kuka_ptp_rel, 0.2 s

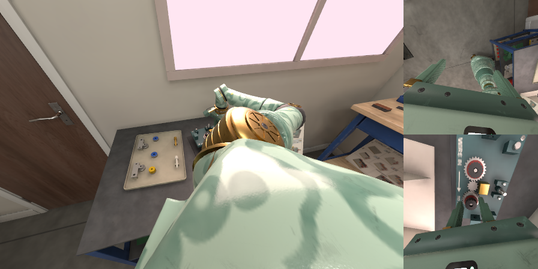R joints 121 129 -117 95 -139 104 61, 131 -665 103, 1 0 -100, 84 -55 0, 35. L joints 135 51 -111 88 159 -128 80, 466 334 424, 1 0 -100, 0 -100 0, 110. Torso joints 399. Base. Head -74 42. Camera 68 -80 592, 20 -71 -67, -96 -27 0

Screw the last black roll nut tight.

R: PTP_REL {A1 -2.54, A2 -0.85, A3 0.14, A4 -0.34, A5 2.91, A6 -2.68, A7 -9.46}
